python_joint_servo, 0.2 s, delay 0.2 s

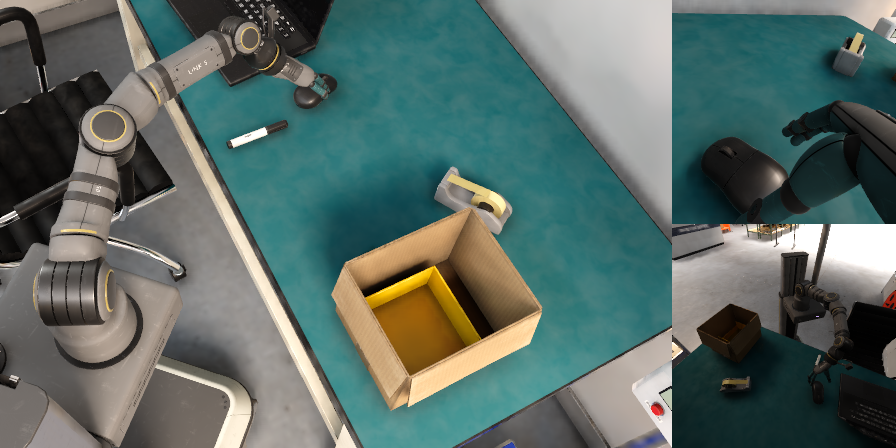R joints -21 79 -77 51 44 57 94, 679 -170 74, 48 -2 -88, -22 -97 -10, 80, tips 13 -7 104, 18 86 105, 4 86 106. Torso joints 582. Camera -251 -437 1238, 47 8 -88, 30 -95 7
arm.servo_j([-0.359, 1.372, -1.341, 0.888, 0.767, 0.992, 1.646])
arm.gripper.move(0.080)
arm.move_thumb(0.013, -0.007, 0.104)
arm.move_index(0.018, 0.086, 0.105)
arm.move_middle(0.004, 0.086, 0.106)
torso.move(0.582)

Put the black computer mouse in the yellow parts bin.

arm.servo_j([-0.233, 1.490, -1.316, 0.681, 0.764, 0.988, 1.751])
arm.gripper.move(0.081)
arm.move_thumb(0.013, -0.007, 0.105)
arm.move_index(0.018, 0.086, 0.106)
